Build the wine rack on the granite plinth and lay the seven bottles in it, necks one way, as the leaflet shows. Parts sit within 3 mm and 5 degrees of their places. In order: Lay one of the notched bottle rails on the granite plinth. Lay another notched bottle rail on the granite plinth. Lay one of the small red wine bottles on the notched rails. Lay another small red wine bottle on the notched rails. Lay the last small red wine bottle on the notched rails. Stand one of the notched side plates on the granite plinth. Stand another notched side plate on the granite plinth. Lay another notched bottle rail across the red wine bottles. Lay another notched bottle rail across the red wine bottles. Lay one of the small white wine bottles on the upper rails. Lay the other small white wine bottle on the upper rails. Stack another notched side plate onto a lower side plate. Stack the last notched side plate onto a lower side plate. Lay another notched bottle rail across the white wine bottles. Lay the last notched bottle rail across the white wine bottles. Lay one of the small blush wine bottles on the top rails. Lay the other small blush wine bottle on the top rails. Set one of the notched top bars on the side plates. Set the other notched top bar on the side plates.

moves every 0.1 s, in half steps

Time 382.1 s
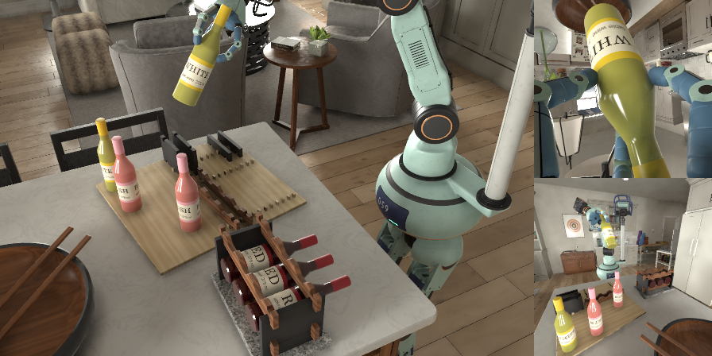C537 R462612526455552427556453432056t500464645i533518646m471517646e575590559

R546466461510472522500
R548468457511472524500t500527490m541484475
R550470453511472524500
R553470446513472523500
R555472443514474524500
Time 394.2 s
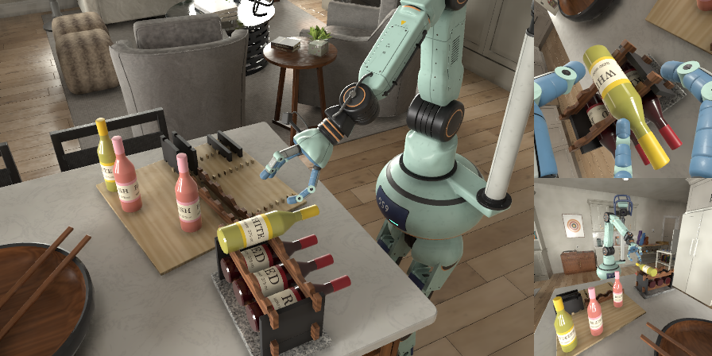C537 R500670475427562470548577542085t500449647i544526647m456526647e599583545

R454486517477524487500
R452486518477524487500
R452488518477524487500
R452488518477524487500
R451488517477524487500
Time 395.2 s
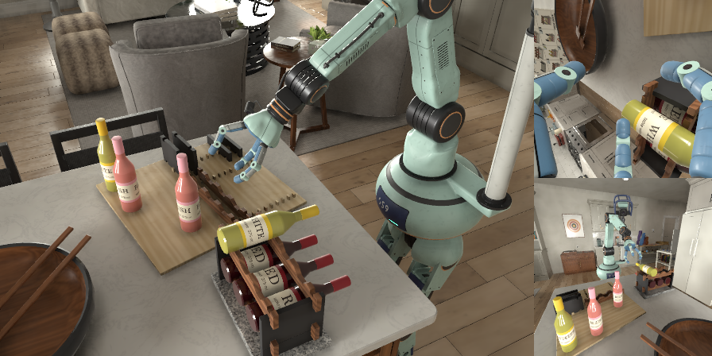C537 R474664485431568475573566480085t500449647i544526647m456526647e587587541

R454490517479522490500
R463492513484520491500
R472494509488516494500
R482496505492510496500
hold
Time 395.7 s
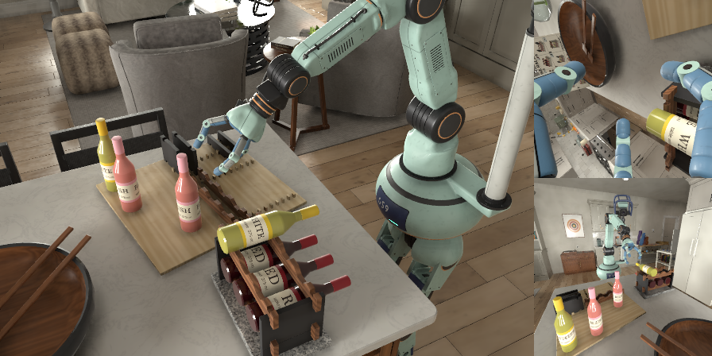C537 R466663487433570476573557462085t500449647i544526647m456526647e581589540

hold
hold
hold
B500498500
B500494500
B500489500
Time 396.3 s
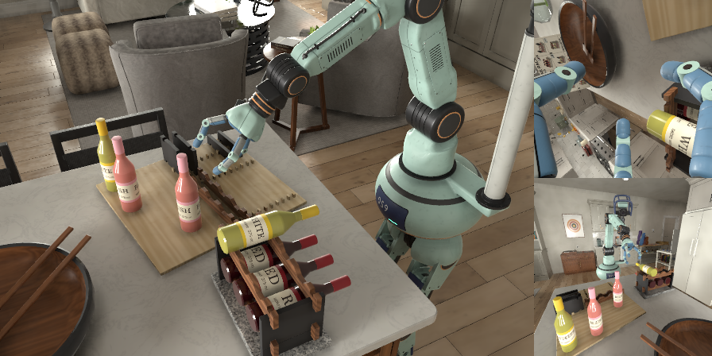C537 R466663488432570476573558463085t500449647i544526647m456526647e581589541

R498500504 B500484500
B500479500
B500475499
B500472499
B500469500
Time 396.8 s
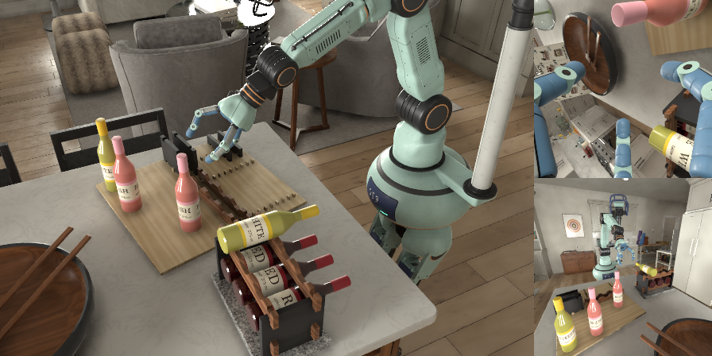C537 R460663501432570476573558462085t500449647i544526647m456526647e576589551

B499467500
B499465499
B500464499
B500463500
B500463500
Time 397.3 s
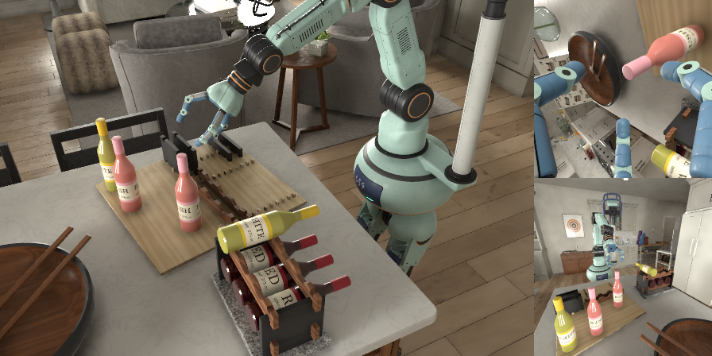C537 R451663518432570476573557462085t500449647i544526647m456526647e568589569

B500463500
B500465499
B499467499
B499470500
B500472500
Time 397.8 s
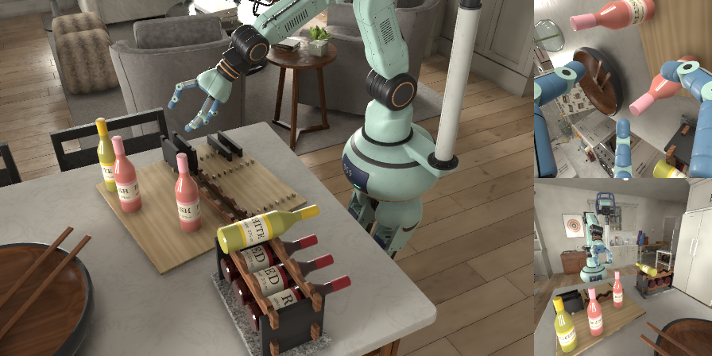C537 R444663535432570476573557462085t500449647i544526647m456526647e560589585

B500476500
B500480499
B500484500
B500489500
B500494500
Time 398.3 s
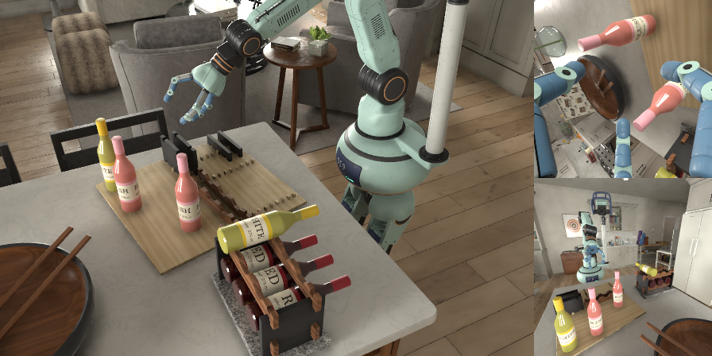C537 R440663544432570476573557462085t500449647i544526647m456526647e555589595

hold
hold
hold
hold
hold
